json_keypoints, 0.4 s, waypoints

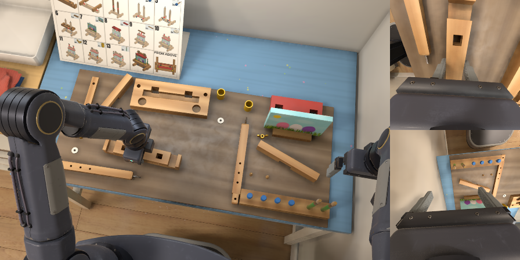R 382 -413 285, 0 0 -100, 0 100 0, 110. L 422 141 37, 0 0 -100, 100 -7 0, 40. Base. Camera 110 -91 1166, 34 7 -94, 18 -98 -1
{"right": {"points": [382.7, -413.6, 404.7, 382.4, -478.5, 284.6, 382.4, -348.5, 284.8]}, "left": {"points": [421.4, 140.9, 156.8, 451.3, 139.0, 36.8, 391.7, 143.0, 36.8]}, "base": [0.0, 0.0, 0.000]}

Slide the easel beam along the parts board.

{"right": {"points": [382.5, -413.7, 404.6, 382.4, -478.7, 284.5, 382.4, -348.7, 284.6]}, "left": {"points": [422.4, 133.2, 173.3, 446.6, 128.7, 53.2, 397.9, 138.3, 53.3]}}
